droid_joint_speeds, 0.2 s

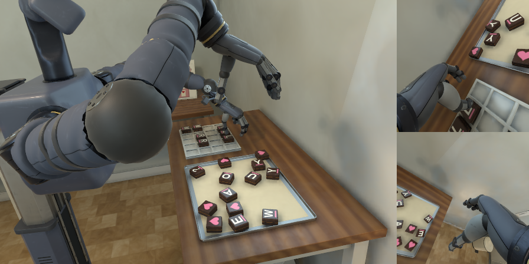R joints 115 42 -76 111 -96 99 -113, 489 -141 408, 0 0 -100, 100 0 0, 96, tips 15 -12 123, 21 106 124, 4 106 125, -13 107 122, -28 104 102. L joints 95 76 -115 96 96 -34 -11, 539 401 71, 0 1 -100, -90 44 0, 53, tips 15 -13 124, 24 -80 125, 7 -81 125, -10 -40 66, -21 -39 59. Torso joints 720. Camera 374 -742 601, 1 91 -41, 99 -5 -10

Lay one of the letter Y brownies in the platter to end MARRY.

[0.01, 0.00, 0.00, -0.01, 0.01, 0.01, -0.01, 0.00, 0.000, 0.000, 0.000, 0.000, 0.000, 0.000, 0.000, 0.000, 0.000, 0.000, 0.000, 0.000, 0.000, 0.000, 0.000, -0.15, -0.68, 0.16, -0.38, 1.24, -0.31, -1.84, 0.45, 0.000, 0.000, 0.000, 0.000, 0.000, 0.000, 0.000, 0.000, 0.000, 0.000, 0.000, 0.000, 0.000, 0.000, 0.000, -0.005]
